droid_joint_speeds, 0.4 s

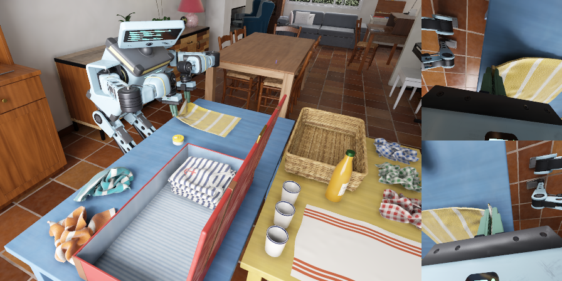R joints 129 35 -91 133 85 -86 8, 388 -95 53, 14 7 -99, -99 0 -14, 4. L joints 125 35 -86 138 84 -91 13, 362 96 56, 15 -8 -99, 99 0 15, 3. Torso joints 287. Base. Camera 1126 -1226 740, -34 77 -54, 90 43 4

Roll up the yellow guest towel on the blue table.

[-0.01, 0.00, 0.00, 0.01, 0.01, 0.00, 0.01, 1.00, -0.02, -0.01, -0.01, 0.02, 0.01, 0.00, 0.03, 1.00, 0.000, 0.000, 0.000, 0.000]
